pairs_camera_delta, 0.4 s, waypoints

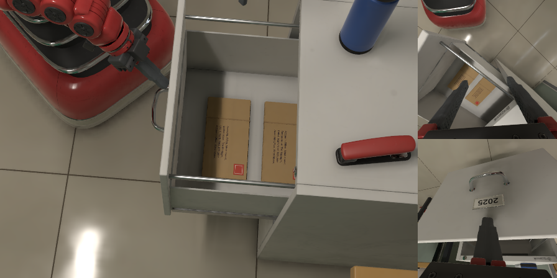R -99 -122 1333, 54 49 68, 39 -86 32, 0. L 108 -327 1347, -4 36 93, 76 -60 26, 80. Camera 1499, 4 -36 -93

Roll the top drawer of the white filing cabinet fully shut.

R: position x=+109 y=+8 z=+2 rotation rx=-10.9 ry=+1.0 rz=-11.0 grip=+1 | L: position x=+0 y=+0 z=+0
